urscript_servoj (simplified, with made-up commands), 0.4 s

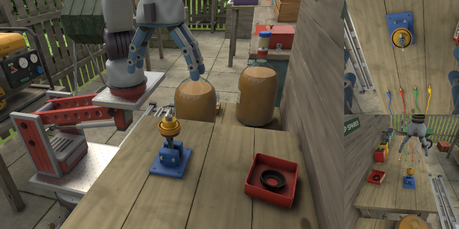R joints 51 14 96 0 70 -45, 631 -395 268, 1 0 -100, 99 -11 1, 126, tips 18 -75 147, 18 74 147, -18 74 147, -18 -74 147. Torso joints 327. Base. Camera 804 -867 452, -28 81 -52, 95 30 -5
servoj([0.8866, 0.2434, 1.6745, 0.0039, 1.2162, -0.7783])
rq_move(0)
set_thumb([0.018, -0.075, 0.147])
set_index([0.018, 0.074, 0.147])
set_middle([-0.018, 0.074, 0.147])
set_ring([-0.018, -0.074, 0.147])
set_torso([0.327])
set_base([0.000, 0.000, 0.0000])

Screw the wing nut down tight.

halt
